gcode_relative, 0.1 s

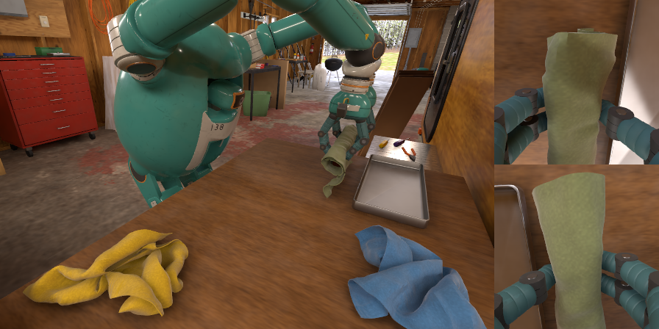R 494 -1 903, -4 -1 -100, -100 -4 4, 28, tips 0 -23 145, 12 21 146, -12 22 147. L 488 134 905, -2 -1 -100, 100 4 -2, 28, tips 0 23 145, 12 -22 147, -12 -22 146. Base. Camera 619 -647 1138, -47 78 -41, 85 53 3

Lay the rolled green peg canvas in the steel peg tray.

T1 G91 G1 X4.0 Y3.2 Z-2.8 A0.0 B0.0 C0.0 S13.1
T2 G91 G1 X4.7 Y3.5 Z-2.1 A0.0 B0.0 C0.0 S13.3
